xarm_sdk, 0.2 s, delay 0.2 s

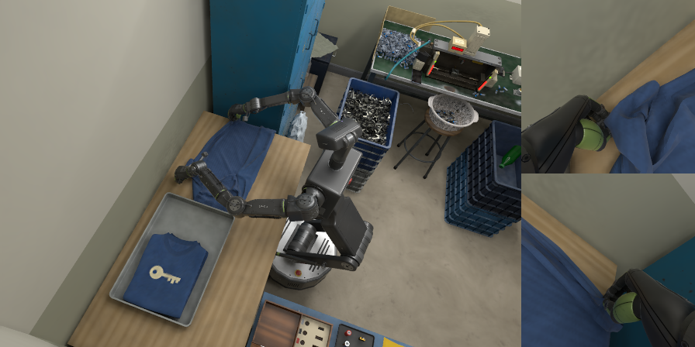R 694 -221 852, 12 1 -99, 98 15 12, 0, tips 15 49 120, 17 60 126, 4 54 124, -13 51 122, -28 53 110. L 704 252 814, -1 0 -100, -99 -15 1, 0, tips 16 -48 120, 22 -60 125, 4 -57 124, -12 -55 122, -28 -57 109. Base. Camera -24 992 2490, 20 -50 -84, -86 -50 9
right.set_servo_cartesian([693.8, -220.8, 851.7, 173.2, 0.7, 98.6])
right.set_gripper_position(0)
right.move_thumb(15.1, 49.2, 120.2)
right.move_index(17.2, 59.5, 125.9)
right.move_middle(3.5, 53.7, 123.7)
right.move_ring(-12.6, 51.0, 121.8)
right.move_little(-27.9, 52.9, 109.7)
left.set_servo_cartesian([704.3, 251.6, 814.2, 179.7, -0.2, -81.1])
left.set_gripper_position(0)
left.move_thumb(16.4, -47.8, 120.3)
left.move_index(22.1, -60.3, 124.9)
left.move_middle(4.2, -57.2, 123.9)
left.move_ring(-12.5, -55.5, 121.8)
left.move_little(-27.8, -57.4, 109.4)
base.move(0.0, 0.0, 0.0)

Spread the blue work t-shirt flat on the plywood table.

right.set_servo_cartesian([694.4, -220.8, 851.3, 173.3, 0.7, 98.6])
right.move_thumb(19.0, 69.5, 109.0)
right.move_index(19.5, 37.6, 116.9)
right.move_middle(4.3, 48.7, 121.5)
right.move_ring(-12.6, 51.9, 121.8)
right.move_little(-27.8, 52.8, 109.7)
left.set_servo_cartesian([709.5, 255.8, 822.9, 182.0, 0.3, -82.3])
left.move_thumb(19.3, -67.6, 109.6)
left.move_index(20.1, -42.4, 117.9)
left.move_middle(4.4, -51.6, 121.7)
left.move_ring(-12.5, -55.8, 121.8)
left.move_little(-27.8, -56.9, 109.4)
base.move(0.2, 0.1, 0.0)
